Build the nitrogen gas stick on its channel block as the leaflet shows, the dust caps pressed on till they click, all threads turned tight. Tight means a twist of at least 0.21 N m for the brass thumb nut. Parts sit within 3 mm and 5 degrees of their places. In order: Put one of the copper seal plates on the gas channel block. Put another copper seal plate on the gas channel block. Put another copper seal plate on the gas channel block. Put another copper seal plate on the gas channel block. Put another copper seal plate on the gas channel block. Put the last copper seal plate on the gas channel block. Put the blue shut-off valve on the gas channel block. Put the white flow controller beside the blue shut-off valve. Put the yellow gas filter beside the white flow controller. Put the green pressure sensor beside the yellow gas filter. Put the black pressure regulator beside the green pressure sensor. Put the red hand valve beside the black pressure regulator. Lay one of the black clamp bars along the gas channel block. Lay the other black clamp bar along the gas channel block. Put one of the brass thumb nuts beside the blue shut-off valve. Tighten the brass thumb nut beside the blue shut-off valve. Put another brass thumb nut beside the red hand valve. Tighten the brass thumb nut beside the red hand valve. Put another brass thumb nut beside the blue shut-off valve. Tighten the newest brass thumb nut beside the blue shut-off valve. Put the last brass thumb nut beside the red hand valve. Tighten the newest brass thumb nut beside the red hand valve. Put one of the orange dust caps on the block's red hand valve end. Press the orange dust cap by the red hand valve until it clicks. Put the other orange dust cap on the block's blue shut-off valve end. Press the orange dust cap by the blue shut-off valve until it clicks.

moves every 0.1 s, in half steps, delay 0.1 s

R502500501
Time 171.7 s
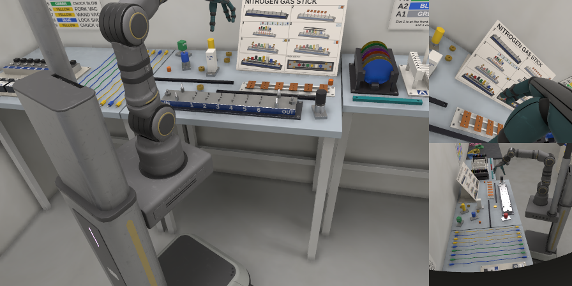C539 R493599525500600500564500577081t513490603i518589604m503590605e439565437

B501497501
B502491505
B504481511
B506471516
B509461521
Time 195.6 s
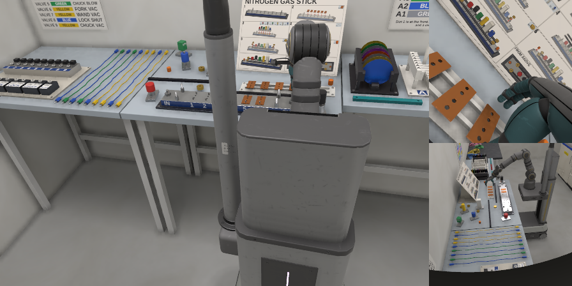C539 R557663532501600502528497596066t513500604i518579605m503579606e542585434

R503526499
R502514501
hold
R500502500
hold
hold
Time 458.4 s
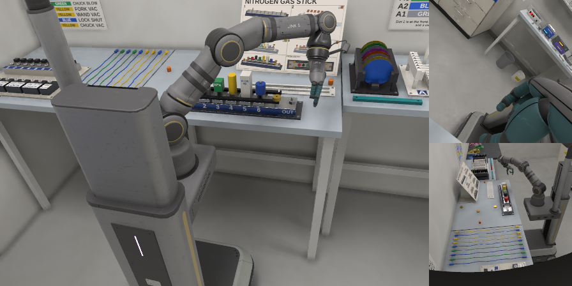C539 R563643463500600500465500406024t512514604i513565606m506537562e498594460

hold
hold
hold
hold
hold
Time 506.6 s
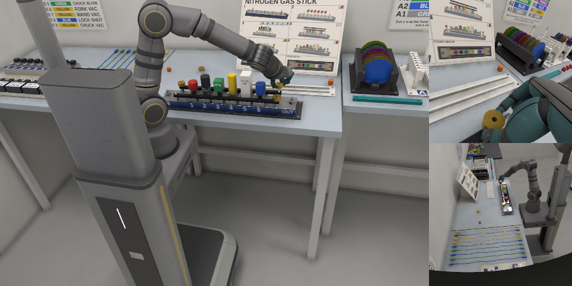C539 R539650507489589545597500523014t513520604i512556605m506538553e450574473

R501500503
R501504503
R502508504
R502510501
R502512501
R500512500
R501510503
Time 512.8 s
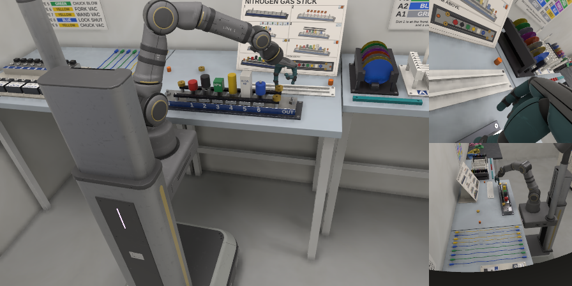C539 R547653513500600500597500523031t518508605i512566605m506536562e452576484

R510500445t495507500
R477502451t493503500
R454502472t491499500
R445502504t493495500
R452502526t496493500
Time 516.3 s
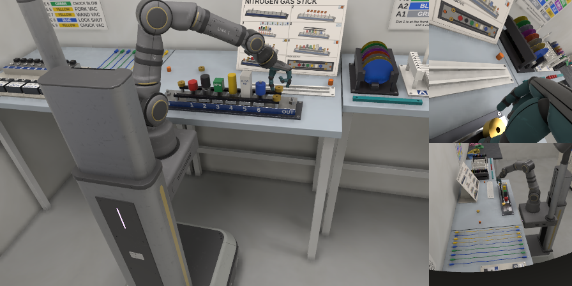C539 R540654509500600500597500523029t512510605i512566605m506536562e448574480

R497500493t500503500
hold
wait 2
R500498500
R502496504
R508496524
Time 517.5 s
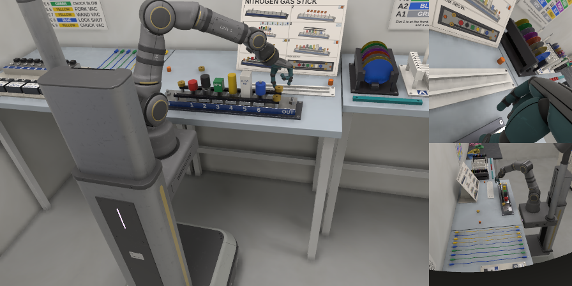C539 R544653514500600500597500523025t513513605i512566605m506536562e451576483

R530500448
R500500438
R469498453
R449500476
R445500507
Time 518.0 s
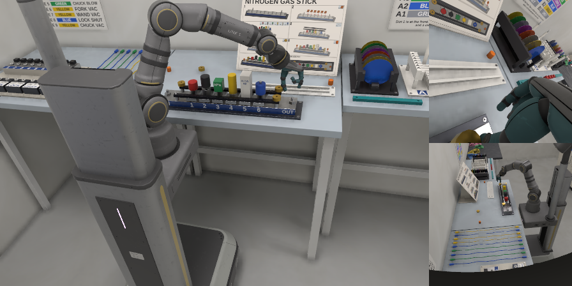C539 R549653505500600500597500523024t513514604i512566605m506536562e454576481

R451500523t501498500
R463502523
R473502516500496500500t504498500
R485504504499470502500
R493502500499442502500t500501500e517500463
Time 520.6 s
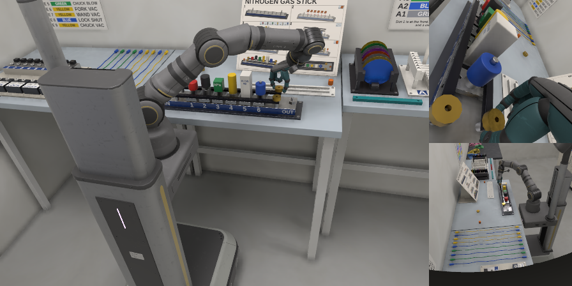C539 R539654507500600500431500573018t513518604i513560605m506536562e484597473

Rt500504500i500499500
Rt500503499i500495499
R500500500t501515496i502482495m500500498
Rt503527490i505471488m500500497
Rt503531487i506468484
R500498500500514500500t502525491i505474489m500500497
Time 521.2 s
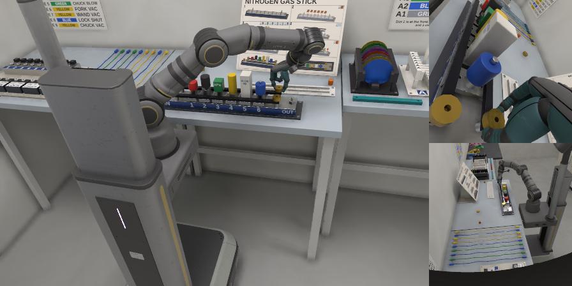C539 R539654507500600500432500573012t513522604i512556605m506536560e484597473

R500498500500542500500t501517495i503482494
R500498500501568498500t501518494i503481493m500500497
R500498500501580498500t502520493i504479492
R500498500500578500500t502524491i504476490m500500497
R500498500500574500500t503527490i505473488
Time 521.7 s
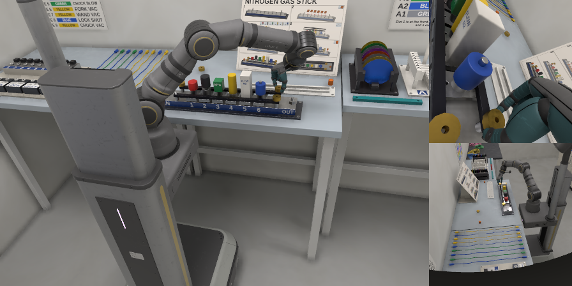C539 R539654507500600500461500592012t512521604i514556605m506536557e478590471

R498498499500572500500t505528489i500472487m500500498
R498498499500572500500t510529488i497471485m500501498
R501498498500574500500t511530488
R503498499500574500500
R501498498500572500500
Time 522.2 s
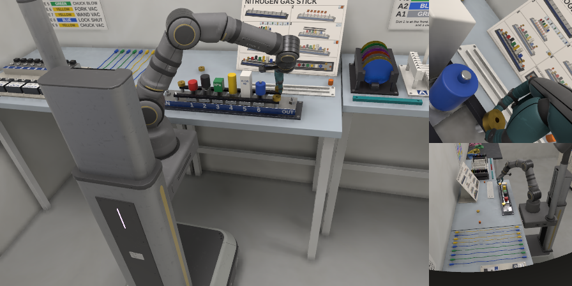C539 R539654507500600500513500599011t509522604i515555605m506537553e467581470

R500498500500572500500t510530487i503471486
R500498500500572500500
R500498500500572500500
R500498500500572500500
R497498501500572500500
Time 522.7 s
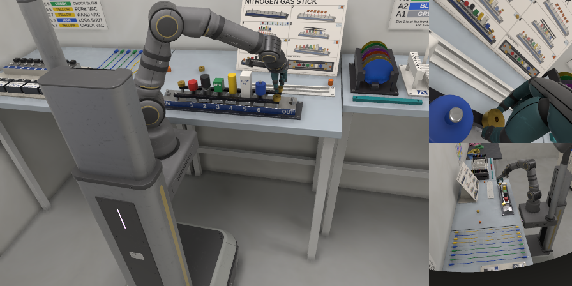C539 R539654507499600500565500576012t515522604i513556605m506537553e455575471

R497498501498572499500
R497498501498572499500
R499498502500572500500
R498498503500572500500
R498498503500572500500
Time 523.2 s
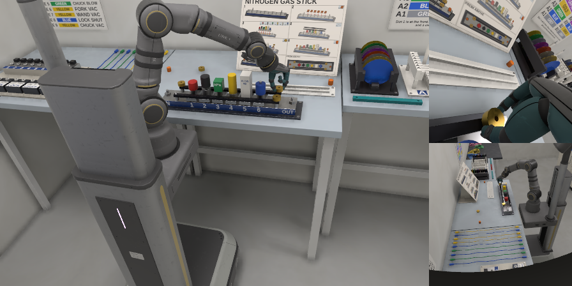C539 R539654507499600501594500534011t515523604i512556605m506537553e448573474

R498498503498572499500
R501498503498574499500
R501498503498574499500
R502496501498574499500
R500496500498574499500
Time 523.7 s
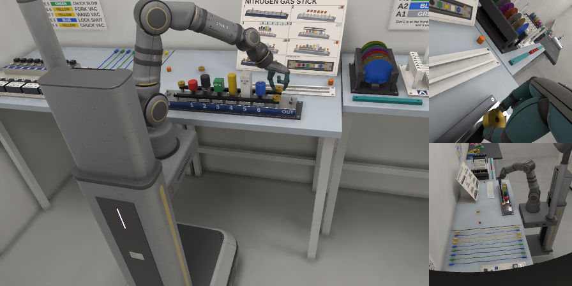C539 R539654507500600501599500488011t512523604i513556605m506537553e447574479

R500498500497574501500
R500498500497574501500
R500498500497568501500
R499498502498554499500
R499498502500538500500
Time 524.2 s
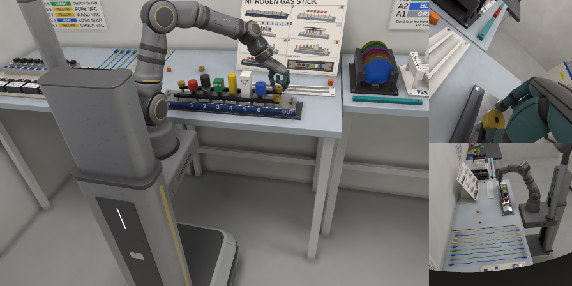C539 R539654507500600500581500441011t508523603i514555605m506537553e450577489

R499498502500528500500
R500498500500526500500t514529487
R498498499500526500500
R498498499500526500500
R497498501499526502500t516529487e515512510
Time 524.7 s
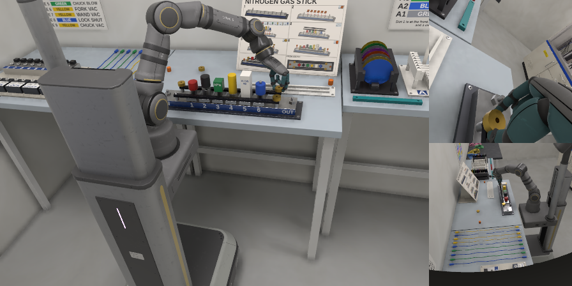C539 R539654507501600500566500425010t507524603i514555605m506537553e452581494

R499498502499526502500
R499498502499526502500
R499498502502526501500t517530486
R499498502502526501500
R499498502500526500500
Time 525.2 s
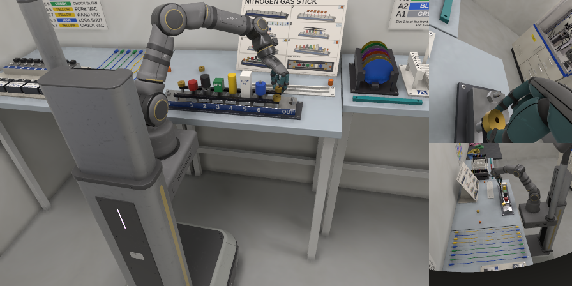C539 R539654507500600500553500415010t507524603i514555605m506537553e455583496

R499498502500526500500t518530486
R500498500500496500500
hold
Rt520530485
hold
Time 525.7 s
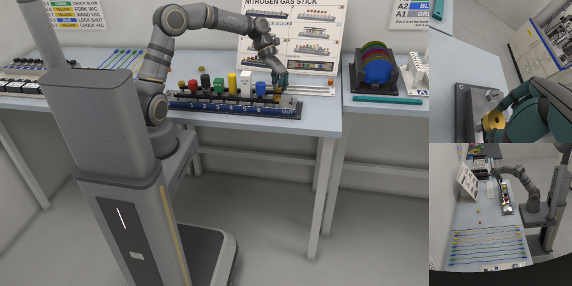C539 R539654507500600500550500414011t508523603i515555605m506537553e456584497

hold
Rt512524491i502476490
Rt505509498i500492498
Rt499500500i499501500
Rt499499500
Rt500498500i499502500
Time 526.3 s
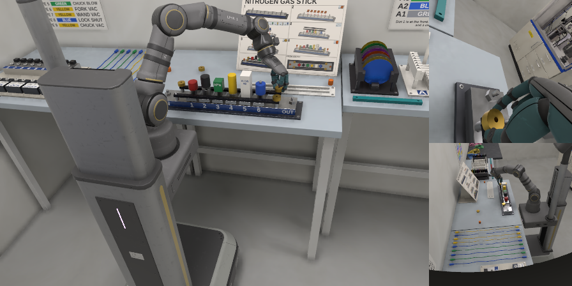C539 R539654507500600500551500414013t509522604i516556606m506537553e455584497

R500500500500502500500t501498500i499502500
Rt502493500i499506500m500500501
Rt503492500i498508500m500499505
Rt503495501i499505500m500499506
Ri499502500m500499506
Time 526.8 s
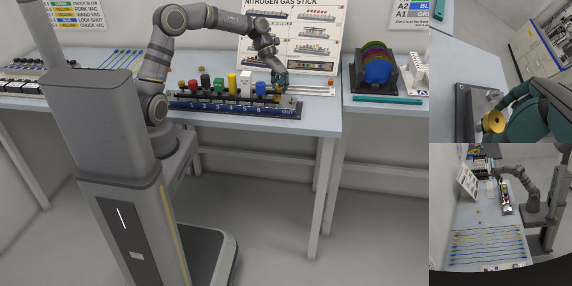C539 R539654507500600500550500413022t510515604i514563606m506537555e456584497

R499496502m499500504
R499480504t501501500i499500500m499500503
R504462512
R514456540
R524464569
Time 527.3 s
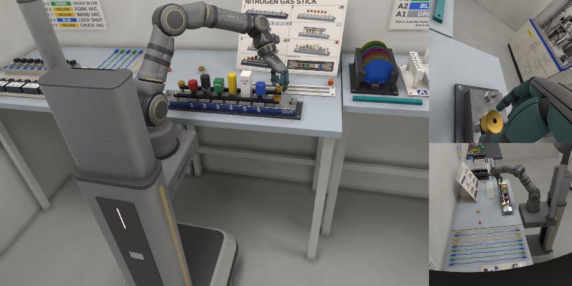C539 R539651508500600500550500413024t512514605i513565606m505536562e455583497

R525480581
R520492571
R512498544
hold
hold
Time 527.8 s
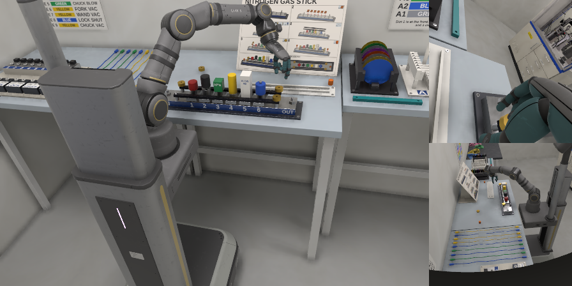C539 R543647521500600500550500413024t513514605i513565606m505536562e460590503

hold
hold
B500503500
B500513500
B500527500
B500541500
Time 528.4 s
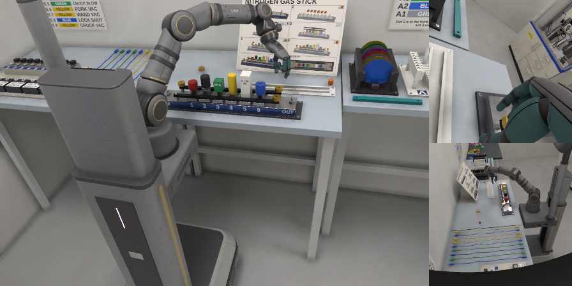C539 R542647522500600500550500413024t513514605i513565606m505536562e456591505

B499553500
B499561500
B499567501
B500568501
B499566500
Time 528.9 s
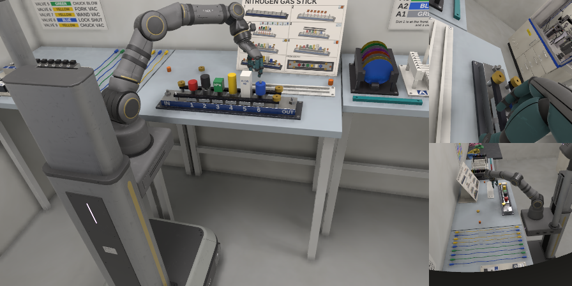C539 R514647530500600500550500413024t513514605i513565606m505536562e428591513

B499559500
R503500499 B499550500
B500537501
B500523500
hold
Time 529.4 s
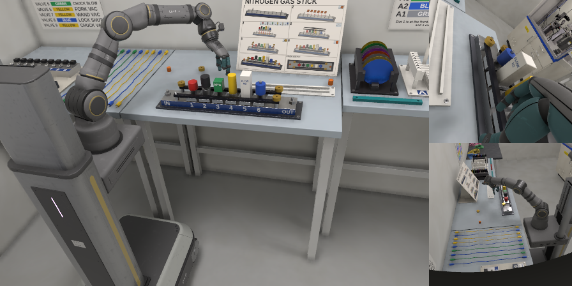C539 R490646537500600500550500413024t513514605i513565606m505536562e408591519

hold
hold
hold
hold
hold
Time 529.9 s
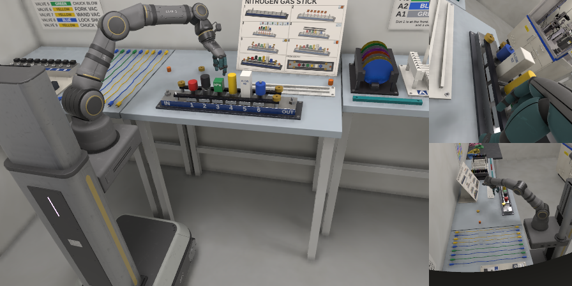C539 R488647538500600500550500413024t513514605i513565606m505536562e406591519

hold
R500506500e500506500
R500522500e500522500
R500540500e500540500
R500552500e500552500
R500550500e500554500
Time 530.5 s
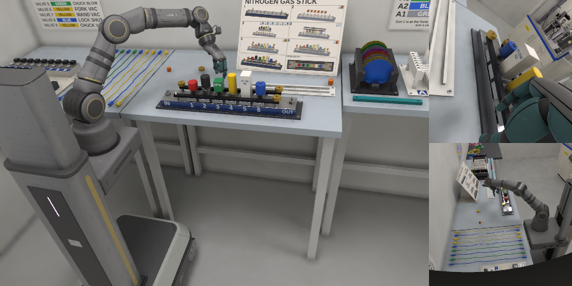C539 R488651538500600500550500413024t513514605i513565606m505536562e406594519

R500538500e500542500
hold
hold
hold
R496500514500484500500t500499500i500501500
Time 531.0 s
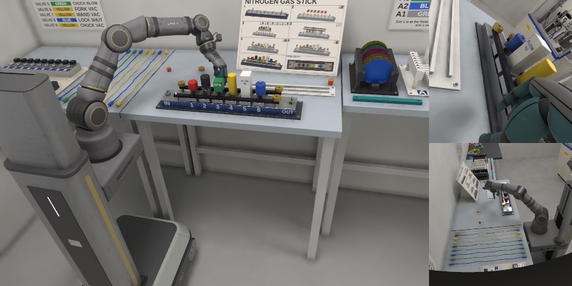C539 R488657538500600500550500413024t513514605i513565606m505536562e406601519

R490502527500468500500
R482502546500446500500
R478504555500432500500t500499500
R477504564500424500500
R476506566500420500500
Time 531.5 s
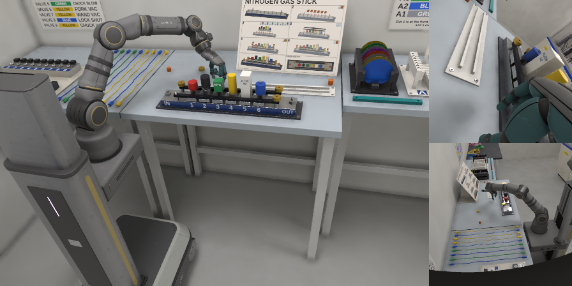C539 R486657545500600500574500432025t512513604i513566606m505536562e401597518

R476506566500420500500
R474506564500420500500
R474504564500422500500
R477504564500422500500
R477504564500422500500
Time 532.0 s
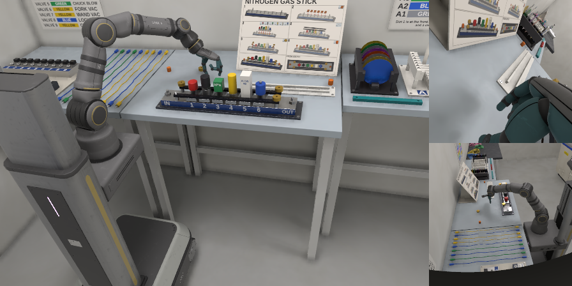C539 R480659560500600499599500489026t512513604i513566606m505536562e395591511

R476504566502420501500
R476504566502420501500
R477504564502420501500
R477504564500420500500
R477504564500420500500
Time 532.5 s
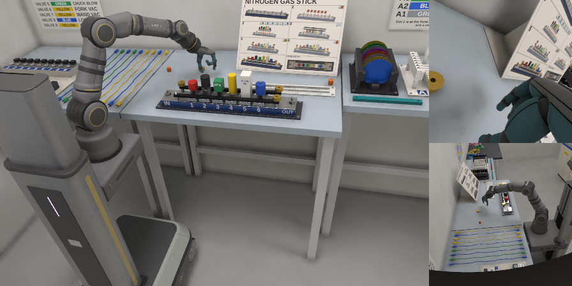C539 R475660572500600500592500539026t512513604i513566606m505536562e397590508

R476504566500420500500
R476504566502420501500
R476504566502420501500
R478504562503422499500
R481504554503432499500
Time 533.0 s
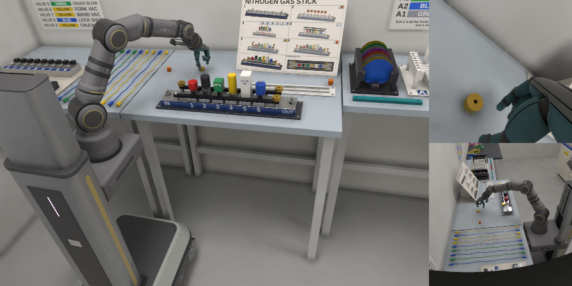C539 R470661585500600499556501583026t512513604i513566606m505536562e406593506

R484504542503446499500
R490502527500466500500
hold
hold
hold
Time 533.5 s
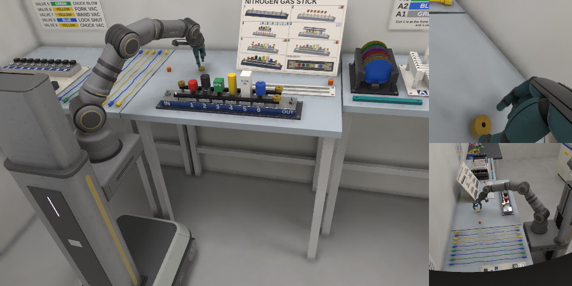C539 R467661592500600500528500596026t512513604i513566606m505536562e414599507

hold
R500510500
R500522500
R500536500
R500542500
R500532500
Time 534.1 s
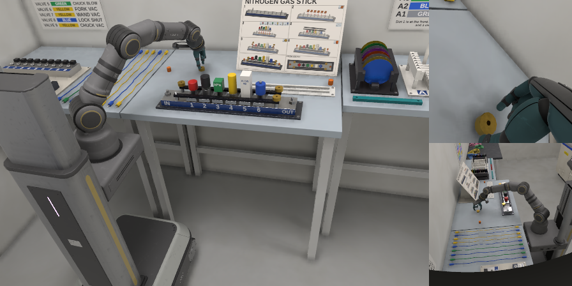C539 R467665592500600500529500596026t512513604i513566606m505536562e415600507

R500518500
hold
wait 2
Rt500503500i500497500
Rt500505500i500494500
Rt500505500
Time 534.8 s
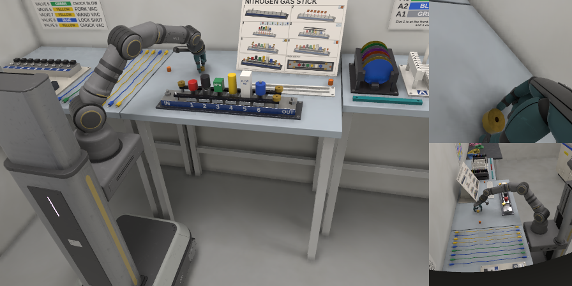C539 R467668592500600500529500596025t512513604i513565606m505536562e416600507

Rt500505500i500494500
Rt500504500i500494500
Rt500504500i500494500
Rt500500499i500498500
Rt500504499i500495498
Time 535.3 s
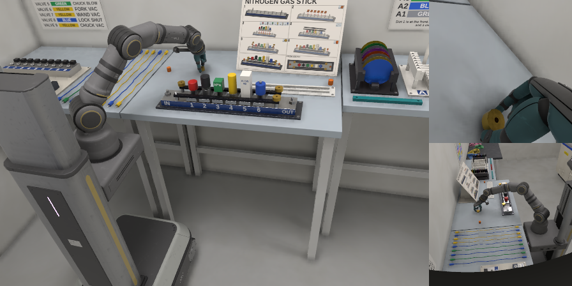C539 R467668592500600500529500596016t513519605i513558606m505536562e416600507

Rt501509498i501491497m501500498
Rm501500497
R499496497500498500500
R494480477500488500500m500500497
R485462450500474500500m500500497
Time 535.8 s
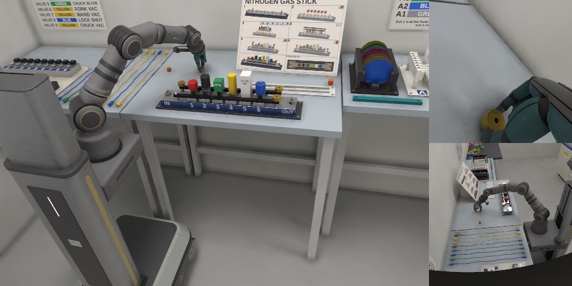C539 R467668592500600500528500596014t512519604i513556605m506536559e416600507

R474448409500452500500
R465444376500436500500m500500497e493462402
R459442355499424502500
R455442348499418502500
R454442345499416502500m500501498
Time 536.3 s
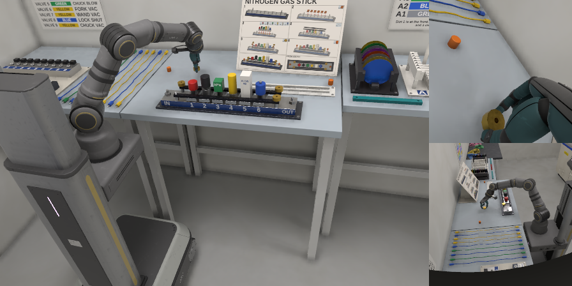C539 R462659574501600500497500600014t513519604i513556605m506536555e414594492

R454442345501416503500
R454442345501416503500
R454444345499416502500
R454456342499416502500
R455472348499420502500
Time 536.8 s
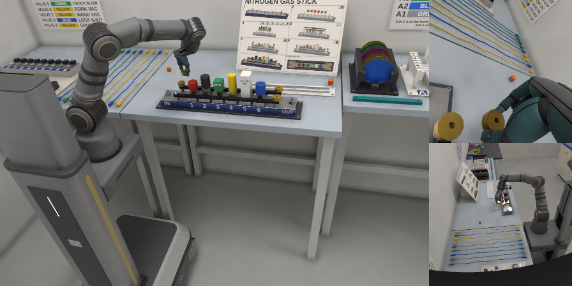C539 R453647542501600501441500581015t512519604i513556605m506537553e406588480

R464510380498432503500
R477540422498446503500
R488544463496466502500
R496528485
hold
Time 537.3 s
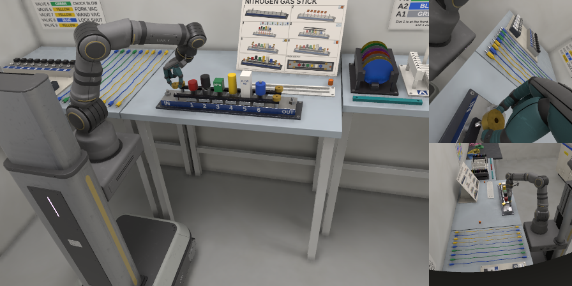C539 R446650519500600501411500546015t512519604i513556605m506537553e403587476

hold
R502500501500500500500
hold
R501502503
R498506503
R498510503
R498510503
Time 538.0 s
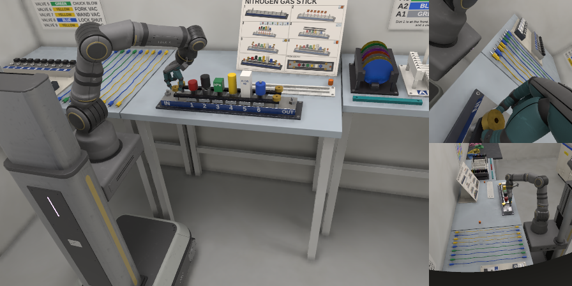C539 R446651519500600500411500545015t512519604i513556605m506537553e403587476

R499510502
R499510502
R500510500
hold
hold
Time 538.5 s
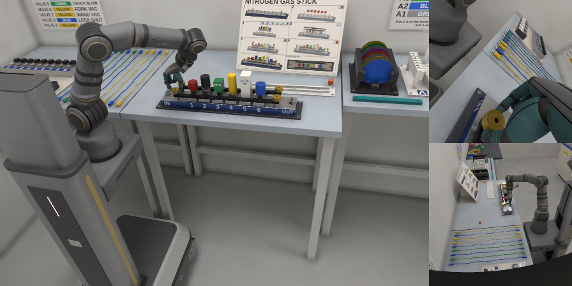C539 R446653519500600500411500545015t513519604i513556605m506537553e403587476

hold
Rt500504499i500497499
Rt500499500i500499500
Ri500501500
Rt500498500i500501500
Rt500498500i500502500
Rt500497500i500503500
Rt500495500i500507500m500499503
Rt500496500m500499506
Rm500499506
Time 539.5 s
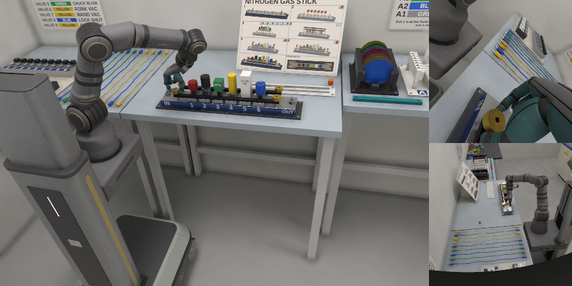C539 R446653519500600500411500545023t512515604i512563605m506537555e403587476

Rm500500505
R498498503m500500504
R494494506
R483492501
R469494492
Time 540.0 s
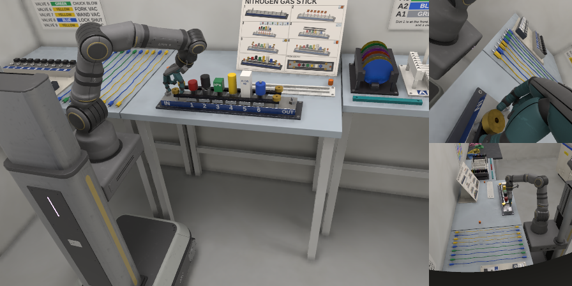C539 R446653519500600500411500545025t512513604i512565605m506536562e403587476

R457498488
R452500500t501501500
R455500521
R464500543t501506500
R488500554t498508500e514504497
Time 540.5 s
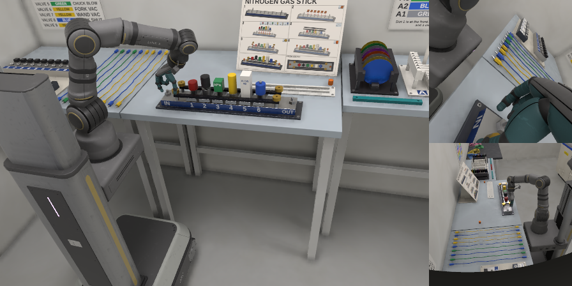C539 R438652518500600500411500545030t514508604i512565605m506536562e394583479

R518500555t495508500
R543500536t492504500
R556502506t493500500
R547502476t497497500
R530500458t500496500
